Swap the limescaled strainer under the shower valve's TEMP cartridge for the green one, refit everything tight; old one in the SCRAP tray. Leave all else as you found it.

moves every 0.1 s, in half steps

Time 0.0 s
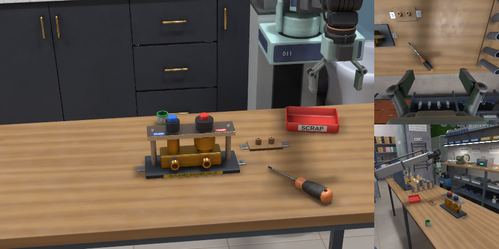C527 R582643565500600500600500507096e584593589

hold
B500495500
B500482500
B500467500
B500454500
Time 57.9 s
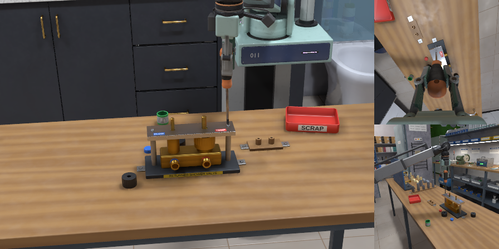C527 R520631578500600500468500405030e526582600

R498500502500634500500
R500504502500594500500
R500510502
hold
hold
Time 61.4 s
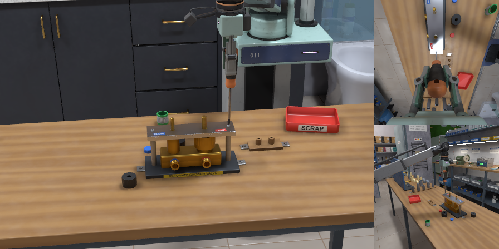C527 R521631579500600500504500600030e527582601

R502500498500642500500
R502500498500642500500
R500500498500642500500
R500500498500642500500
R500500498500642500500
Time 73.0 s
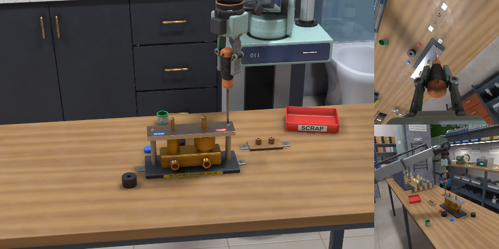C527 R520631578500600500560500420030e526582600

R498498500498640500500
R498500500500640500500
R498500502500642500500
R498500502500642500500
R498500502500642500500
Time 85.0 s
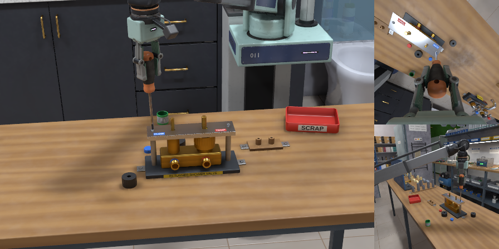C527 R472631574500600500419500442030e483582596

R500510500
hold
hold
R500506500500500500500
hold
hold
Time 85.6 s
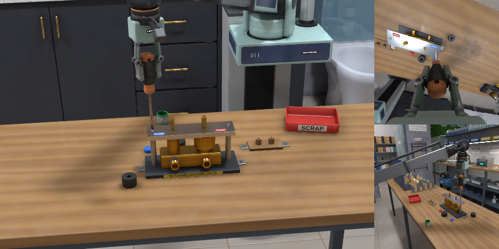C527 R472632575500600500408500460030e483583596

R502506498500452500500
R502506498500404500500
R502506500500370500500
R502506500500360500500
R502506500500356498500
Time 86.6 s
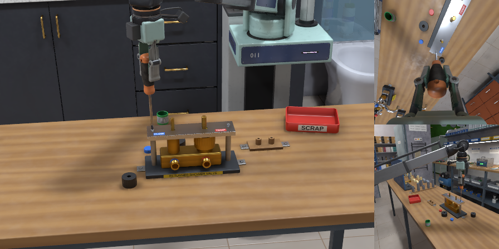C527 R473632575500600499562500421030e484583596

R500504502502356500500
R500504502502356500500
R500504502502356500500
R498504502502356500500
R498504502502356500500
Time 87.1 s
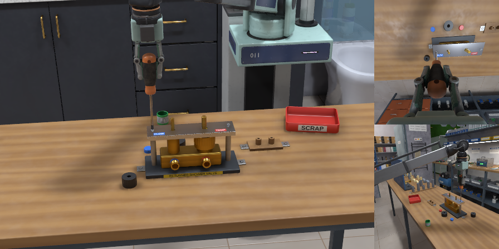C527 R473632575500600500599500516030e483583596

R498506502500356500500
R498506502500356500500
R498506500500356500500
R498504500502356502500
R498504498502356502500
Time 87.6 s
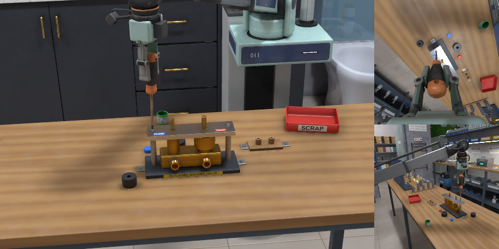C527 R472632575500600500533500594030e483583596

R498504498500356502500
R498504498500364500500
R498500500500402500500
R498494500500456500500
R500494500500528500500
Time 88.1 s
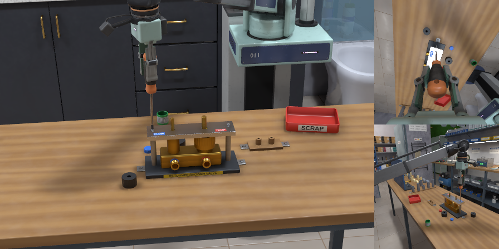C527 R472632575500600500464500593030e483583596

R500494502500588502500
R502498502500624502500
R502500500500638500500
R502498500500640500500
R500500500500642500500
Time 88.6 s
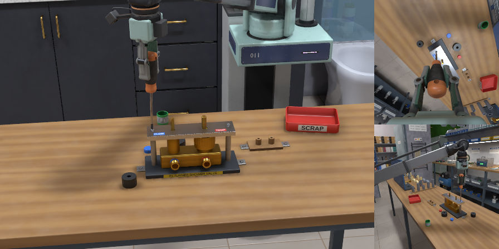C527 R472631575500600500544500590030e483582596

R502500500500642500500
R502500500500642500500
R502500500500640500500
R502498500500640500500
R500500498500642500500
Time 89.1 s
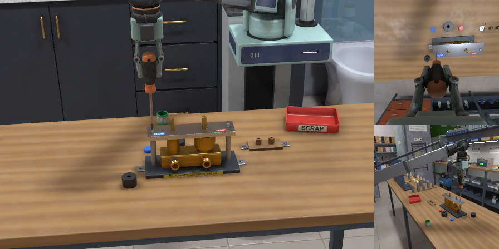C527 R473631575500600500600500505030e483582596

R500500498500642500500
R500500498500642500500
R500498498500642500500
R500498498500642500500
R500500498500642500500
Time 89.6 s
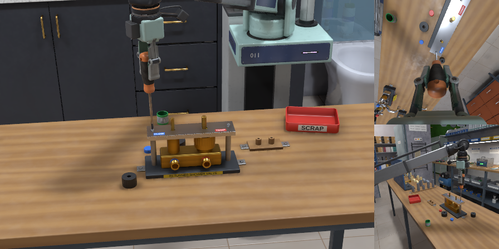C527 R473631574500600500542500409030e483582596

R500500500500642500500
R498500500500642500500
R498500500500642500500
R498500500500640500500
R500500500500640500500
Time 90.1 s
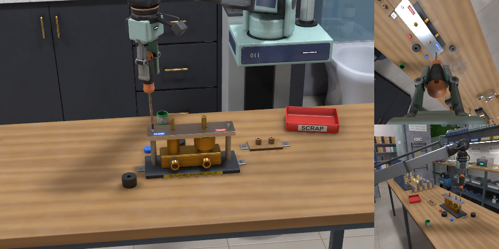C527 R472631574500600500441500419030e483582596

R498500500500634500500
R498504500500594500500
R500510500500550500500
hold
hold
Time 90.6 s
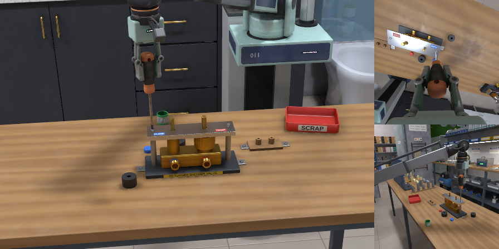C527 R472632575500600500408500460030e483583596

hold
hold
R502506500500450500500
R502506498500404500500
R502506500500368500500
R502506500500360498500
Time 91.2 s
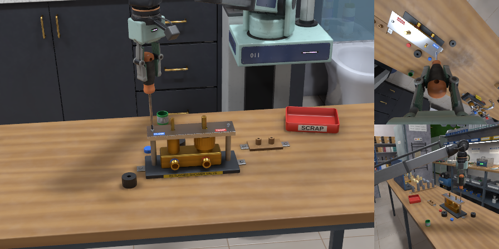C527 R472632574499600500434500425030e483583596

R502504500500356498500
R502504500502356498500
R502504500502356500500
R502504502502356500500
R500504502500356498500
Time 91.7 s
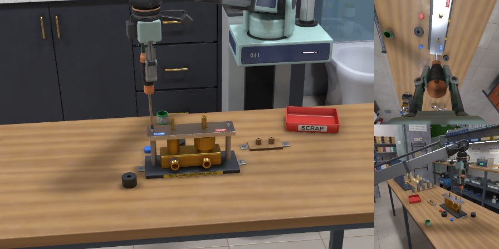C527 R473632574499600500523500403030e484583596

R500506502502356498500
R500506502502356500500
R500506502502356500500
R500506502502356500500
R498504502502356500500
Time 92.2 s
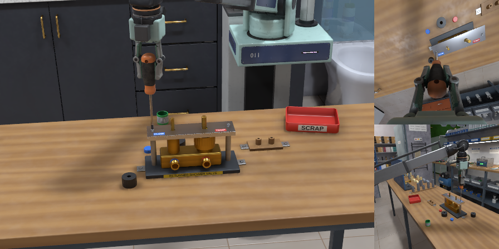C527 R473632575500600500596500474030e483583596

R498504502500356500500
R498504502500356500500
R498506502500356500500
R498506500502356500500
R498504500502356502500
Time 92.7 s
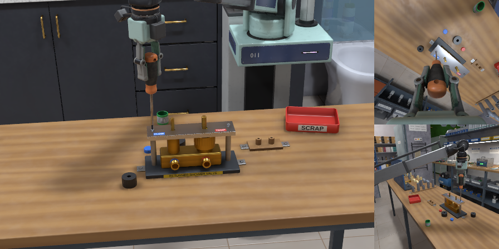C527 R473632575500600499569500572030e483583597

R498504498500356500500
R498504500500356500500
R498504498500364500500
R498500498500402500500
R500494500500456500500
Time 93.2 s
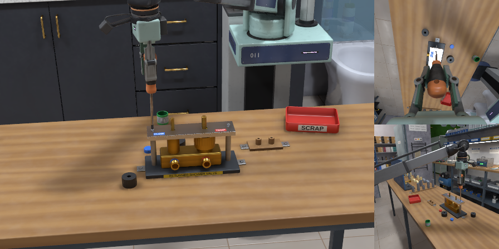C527 R472632575500600500467500595030e483583596

R500494500500528500500
R500494502500588502500
R502498502500624502500
R502500500500638500500
R502498500500640500500
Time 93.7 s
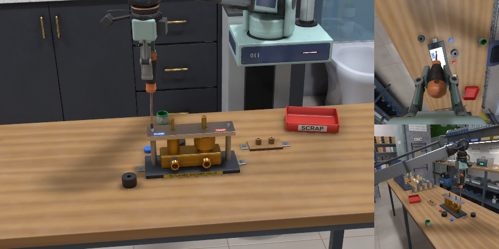C527 R472631575500600500524500597030e483582596

R502498500500642500500
R502500500500642500500
R502500500500642500500
R500500500500640500500
R500500500500640500500
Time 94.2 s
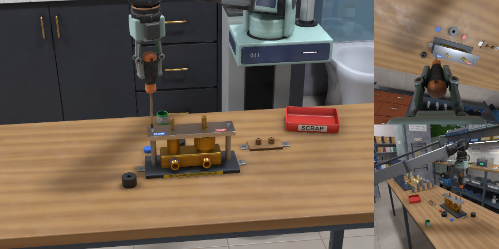C527 R473631575500600500597500526030e483582596

R500500500500642500500
R502500498500642500500
R502500498500642500500
R500500498500642500500
R500500498500642500500
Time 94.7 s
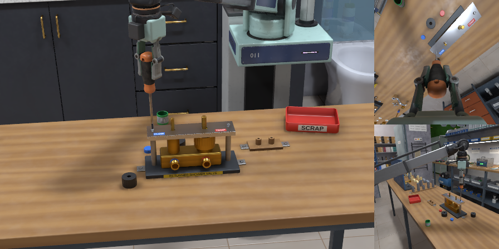C527 R473631575500600500569500428030e483582596

R498498498500642500500
R500498498500642500500
R498498500500642500500
R498500500500640500500
R498500500500640500500
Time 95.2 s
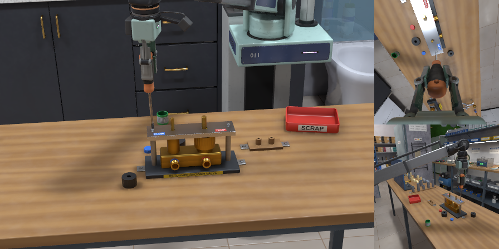C527 R473631574500600500480500402030e483582596

R498500500500642500500
R498500500500634500500
R500504500500594500500
R500510500500548500500
hold
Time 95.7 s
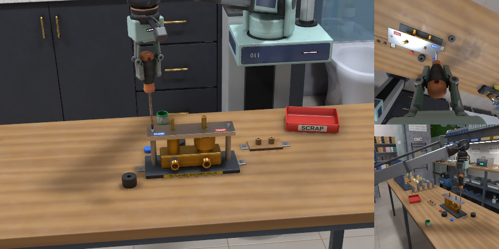C527 R472632574500600500409500458030e483582596

R502506500500504500500
hold
hold
hold
R500506500500452500500
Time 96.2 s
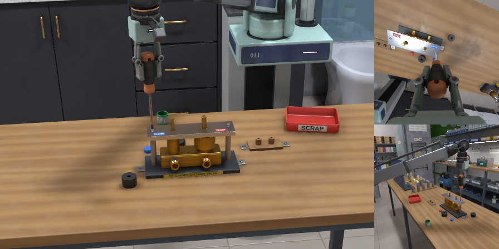C527 R472632574500600500408500460030e483583596

R502506500500404500500
R502506500500368500500
R502506500500358498500
R500506500502356498500
R500506500502356498500
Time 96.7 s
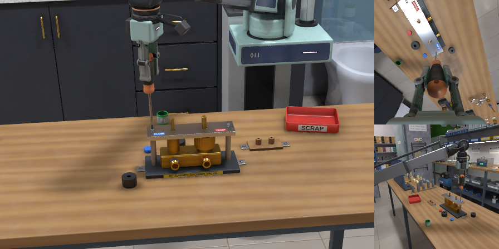C527 R473632574500600500471500404030e483583596

R502506500502356500500
R502504502500356500500
R502504502500356500500
R500504502502356498500
R500506502502356500500
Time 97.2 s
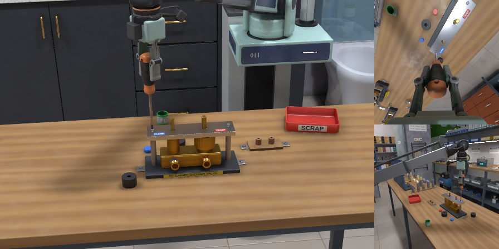C527 R473632575500600500570500428030e484583596

R498506502502356500500
R498504502500356500500
R498504502502356500500
R498504502502356500500
R498504502502356500500
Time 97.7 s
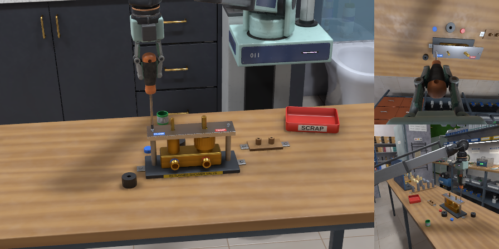C527 R473632575500600500596500527030e483582596

R498504502500356500500
R498504500500356500500
R498506500500356502500
R498506498500356502500
R498504498500356500500
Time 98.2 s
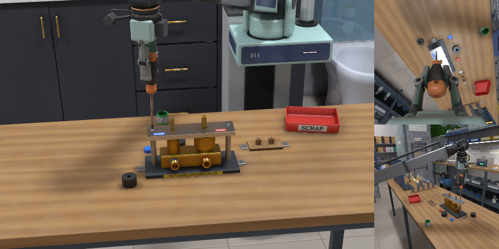C527 R472632575500600500522500597030e483583596

R498504498500364500500
R498500498500404500500
R500494500500458502500
R500494500500530500500
R500494502500588502500
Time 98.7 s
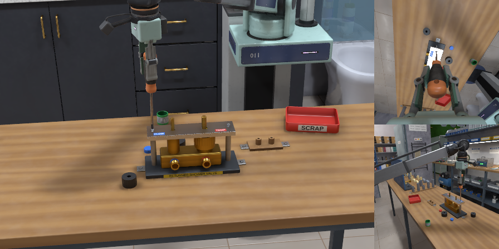C527 R472631575500600500468500595030e483582596

R500498502500624500500
R502500500500636500500
R502498500500640500500
R502498500500642500500
R502500500500642500500
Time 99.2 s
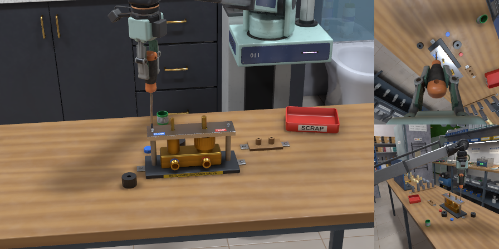C527 R472631575500600500562500578030e483582596

R502500500500642500500
R502500500500640500500
R502500500500640500500
R500500500500642500500
R500500498500642500500
